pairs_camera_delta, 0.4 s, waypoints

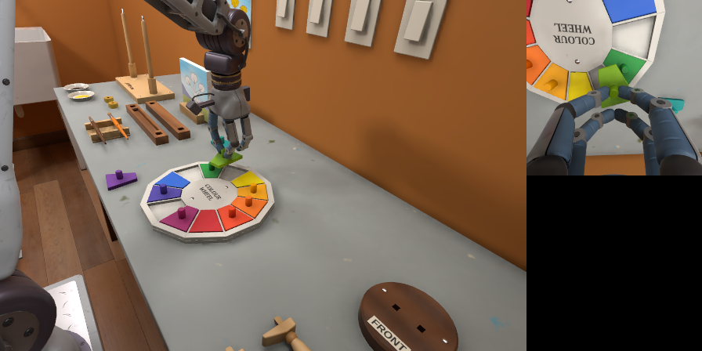R -74 -63 719, -1 79 61, -63 -48 61, 8, tips 18 -12 146, 18 12 146, -18 6 143, -18 -6 143. Camera 1201, 4 -85 -53

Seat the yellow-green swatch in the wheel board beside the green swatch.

position x=+13 y=+15 z=+7 rotation rx=+0.8 ry=-7.8 rz=-6.7 grip=-8 thumb thumb_x=+0 thumb_y=+11 thumb_z=-5 index index_x=+0 index_y=-17 index_z=-8 middle middle_x=+0 middle_y=-10 middle_z=-5 ring ring_x=+0 ring_y=+10 ring_z=-5
